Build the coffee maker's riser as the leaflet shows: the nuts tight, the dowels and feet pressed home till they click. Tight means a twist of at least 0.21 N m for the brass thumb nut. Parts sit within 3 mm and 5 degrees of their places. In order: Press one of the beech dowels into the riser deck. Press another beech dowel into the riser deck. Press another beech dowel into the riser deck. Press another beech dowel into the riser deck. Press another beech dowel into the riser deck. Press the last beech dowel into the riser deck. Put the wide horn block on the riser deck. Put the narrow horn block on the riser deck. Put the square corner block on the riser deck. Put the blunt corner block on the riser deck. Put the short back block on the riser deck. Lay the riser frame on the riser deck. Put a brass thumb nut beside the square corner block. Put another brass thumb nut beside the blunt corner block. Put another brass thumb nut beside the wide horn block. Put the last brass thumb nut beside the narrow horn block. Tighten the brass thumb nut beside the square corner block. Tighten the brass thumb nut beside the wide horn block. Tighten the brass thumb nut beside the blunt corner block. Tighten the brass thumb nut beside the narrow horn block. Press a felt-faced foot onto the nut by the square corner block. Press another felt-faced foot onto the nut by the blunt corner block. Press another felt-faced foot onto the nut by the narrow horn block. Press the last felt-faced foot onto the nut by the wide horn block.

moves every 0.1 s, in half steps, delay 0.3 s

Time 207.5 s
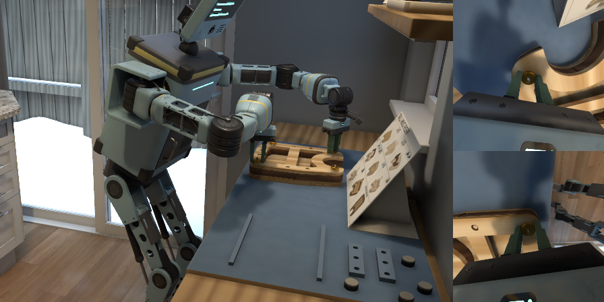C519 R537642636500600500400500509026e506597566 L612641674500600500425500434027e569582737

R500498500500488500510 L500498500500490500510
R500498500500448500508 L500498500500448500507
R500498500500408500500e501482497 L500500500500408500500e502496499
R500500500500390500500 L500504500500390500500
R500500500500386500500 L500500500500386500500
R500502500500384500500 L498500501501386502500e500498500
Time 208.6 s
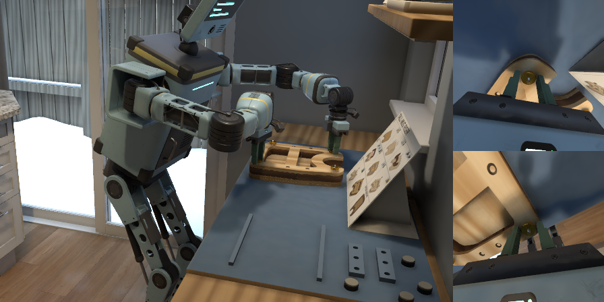C519 R537641636500600500456500410034e507593566 L612641674500600500534500406034e570581737

R498500501500386500500 L500502500501386502500e501498497
R501498502500388500500e502484499 L500500500500388500500
R500500500499386498500 L500498500500386500500
R500500500499386498500 L501498502500386500500
R500500500500388500500 L500502500500388500500e502498496
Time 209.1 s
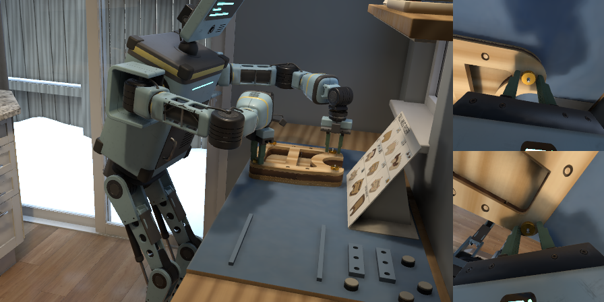C519 R537641636500600500557500418034e507591565 L612641674500600500599500484034e569581737

R500500500500386500500 L500500500500386500500
R500500500500386500500 L500498500500386500500
R500500500500386500500 L500500500500386500500e501496497
R500500500500386500500 L500500500500386500500
R499500498500386500500 L500498500500386500500
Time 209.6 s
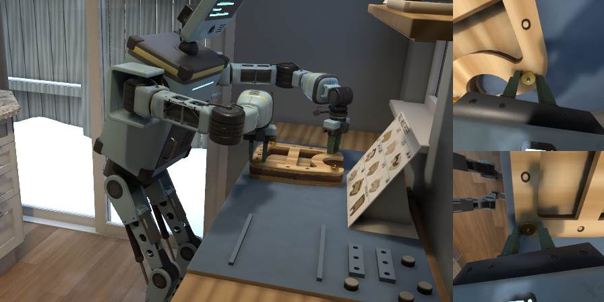C519 R537641636501600500599499510034e507589565 L613641674500600500562500579034e569580737

R499500498500388500500 L500502500500386500500e500498500
R500500500500386500500 L500500500500386500500
R500500500500386500500 L500498500500388500500
R500500500500386500500e503488501 L500500500500386500500e500496500
R500500500500386500490 L500500500500386500490
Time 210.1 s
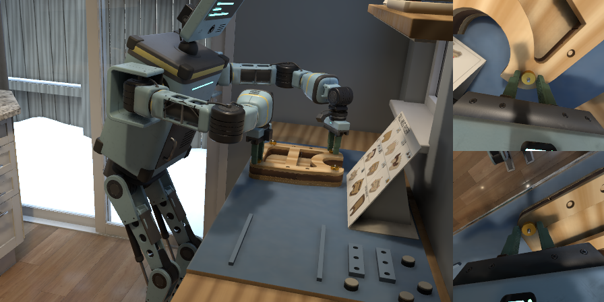C519 R537641636501600500539499592034e507587565 L613641674500600500461500592034e569580737

R500500500500388500500 L500500500500388500500
R500498500499392498500 L500498500500392500500e498494501
R500498500499462498500 L500500500500462500500
R500498500500552500500 L500500500500552500497
R500498500500602500496 L500500500500602500500
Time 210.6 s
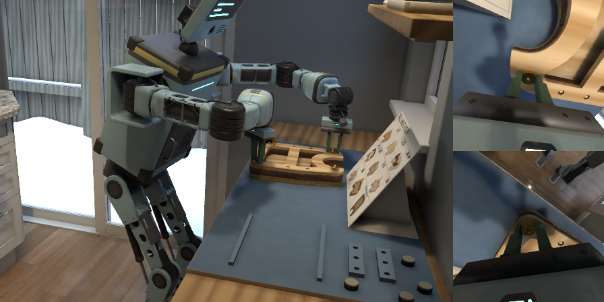C519 R537642636500600501439500579028e507586565 L612641674500600500401500511027e570580737

R500498500500612500500 L500500500500612500500e500500500
R500498500500614500500 L500500500500612500500
R500498500500614500500 L500498500500614500500
R500498500500614500500 L500498500500614500500e500500500
R502498499500614500500 L500498500500614500500
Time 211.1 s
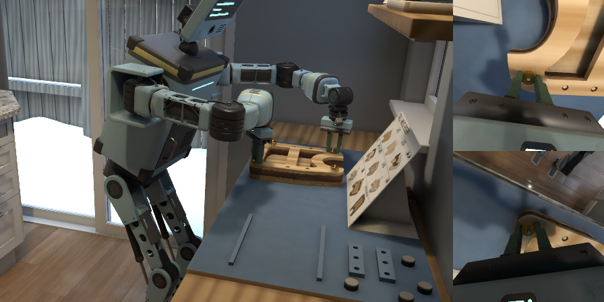C519 R537642636501600500473500596027e507586565 L612641674500600500412500547026e570580737

R502498499501614502500 L500498500500614500500
R502498499500614500500e500500500 L500498500500614500500e500500500
R502498499500614500500 L500498500500614500500
R500498500500614500500 L500498500500614500500
R500498500500614500500 L500498500500614500500e502498496
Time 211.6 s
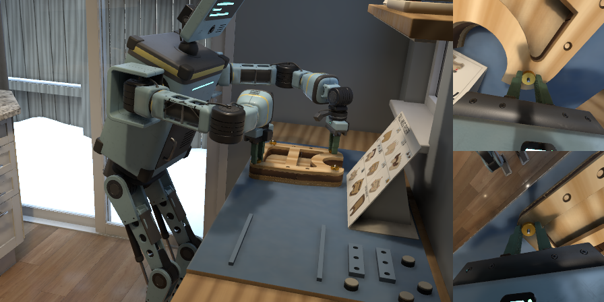C519 R537642636500600500571500571027e507588565 L612641674500600500498500600026e569581737

R499498498500614500500 L500498500501614502500
R499498498500614500500 L500498500500614500500
R499498498500614500500 L500498500500614500500e500500500
R499498498500614500500 L500498500500614500500
R499498498500614500500 L500498500500614500500
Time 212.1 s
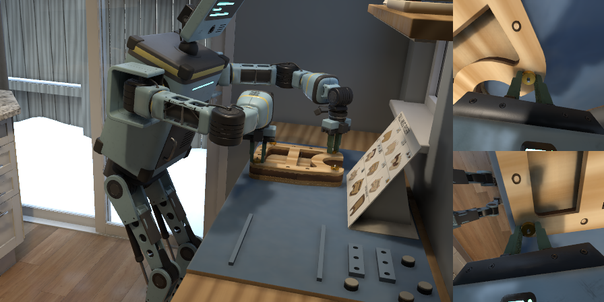C519 R537642636501600501596500472027e507590565 L612641674500600500587500550026e569581737

R500498500499614503500 L500498500500614500500e500498500
R498498501501612502500 L500498500500612500500
R498498501500614500500 L500498500500614500500
R498498501500614500500e500502500 L500498500500614500500e502500499
R498498501500614500500 L500498500500614500500
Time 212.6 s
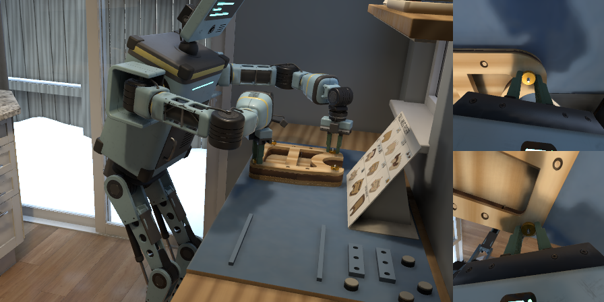C519 R538642636500600500522500403027e506592565 L612641674500600500586500449026e569581737

R498498501501614502500 L500498500500614500500
R498496501501614502500 L500498500500614500500e500498500
R498496501500614500500 L500498500500614500500
R499496503500614500500 L500498500500614500500
R499496503500562500510 L500498500500564500509
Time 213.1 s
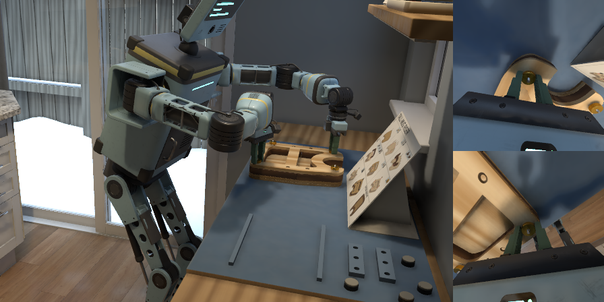C519 R537642635501600500425500433027e506594565 L612641674500600500497500400026e569582737

R500496500500472500507 L500498500500474500500e500494500
R500496500500410500500 L500498500500408500500
R500502500500390500500 L500502500500388500500
R500502500500386500500 L500500500500386500500e500498500
R499500498500386500500 L498500501500386500500
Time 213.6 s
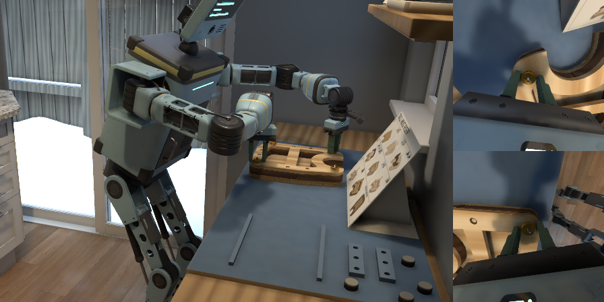C519 R537641636501600500401501485037e506596566 L613641674500600500442500419035e570581737

R499500498500386500500 L500500500500386500500
R500500500500386500500e501484497 L500502500500388500500e499496498
R502500499500386500500 L500500500500386500500
R502500499500388500500 L500498500500386500500
R498502501500388500500 L498502501500388500500e502498499
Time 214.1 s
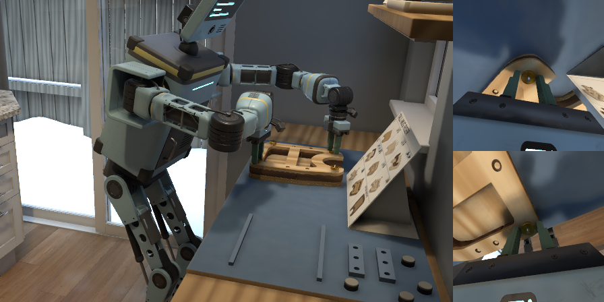C519 R537641636500600500464500407034e506593565 L612641674500600500542500409035e570582737

R498500501500386500500 L500500500500386500500
R500498500500386500500 L500498500500386500500
R500498500500386500500 L500498500500386500500e500496500
R500500500500386500500 L500500500500386500500
R500500500500386500500 L500500500500386500500
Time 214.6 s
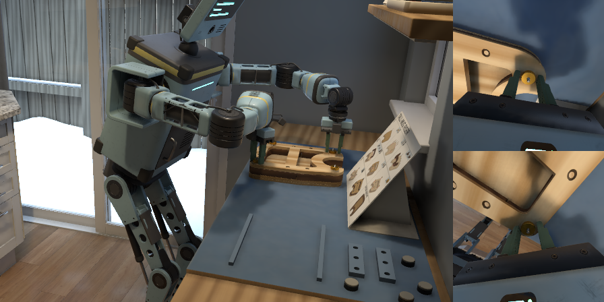C519 R537642636500600500564500423034e507591565 L612641674500600500600500493035e570581737

R500500500502386499500e499488498 L500500500500386500500e499496498
R500500500502386499500 L500500500500386500500
R500500500500386500500 L500498500500386500500
R500502500500386500500 L500502500500388500500e502498499
R500498500500386500500 L500500500500386500500
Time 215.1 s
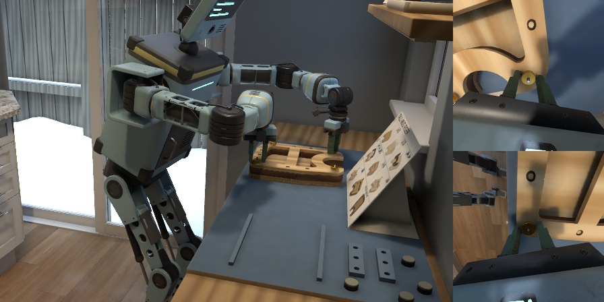C519 R537641636500600500598500518034e507588565 L612641674500600500555500584035e569581737

R500498500500388500500 L500498500500386500500
R500498500499388498500e500488500 L500498500500388500500e500494500
R500502500500386500500 L500500500500386500500
R500500500500386500500 L500500500500386500500
R500500500500386500500 L500502500500386500500e500496500
